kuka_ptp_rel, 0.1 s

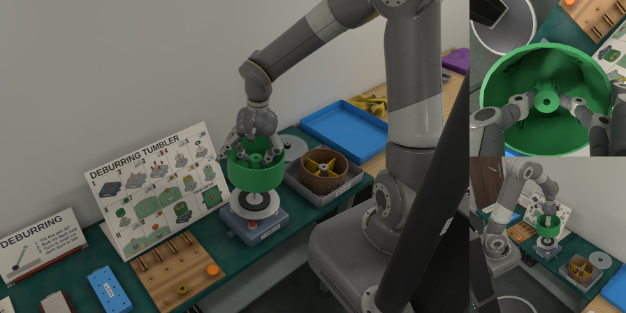R joints 19 19 34 121 -28 52 -34, 494 88 1077, 0 1 -100, 71 70 0, 32, tips 0 -30 175, 30 102 173, 0 25 177, -30 99 175. Torso joints 866. Base. Camera -245 574 1812, 67 -38 -64, -49 -87 -1

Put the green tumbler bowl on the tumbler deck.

PTP_REL {A1 -0.46, A2 0.89, A3 -0.52, A4 0.44, A5 -0.43, A6 -1.46, A7 1.10}
GRIP(17.5)
